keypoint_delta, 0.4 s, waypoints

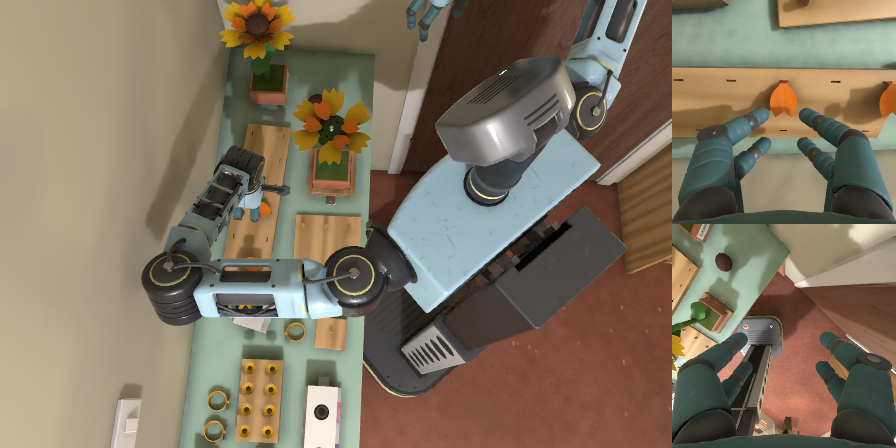R 202 931 722, -1 100 1, 79 0 62, 74, tips 19 -45 131, 19 45 131, -19 45 131, -19 -45 131. L -193 1212 428, -8 100 0, -12 0 -99, 30, tips 19 23 131, 19 -23 131, -19 -23 131, -19 23 131. Base. Camera 1284, 0 95 30, 100 0 0

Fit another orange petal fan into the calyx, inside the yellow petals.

R500500500496500498503500503t500499500i500501500m500501500r500499500 L501524500499501495500500506t500503500i500497500m500496500r500503500 B500500500
